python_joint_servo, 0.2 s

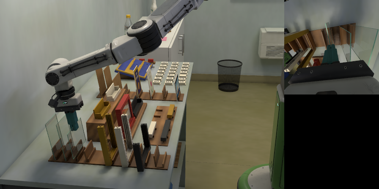R joints -72 70 103 58 -78 -78 96, 747 338 130, -14 -1 -99, 99 5 -14, 1. Torso joints 557. Base. Camera 187 1586 778, 21 -91 -37, -98 -22 -3
arm.servo_j([-1.251, 1.226, 1.789, 1.015, -1.360, -1.355, 1.682])
arm.gripper.move(0.001)
torso.move(0.557)
base.move(0.000, 0.000, 0.000)

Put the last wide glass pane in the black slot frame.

arm.servo_j([-1.318, 1.285, 1.770, 1.152, -1.374, -1.423, 1.630])
arm.gripper.move(0.004)
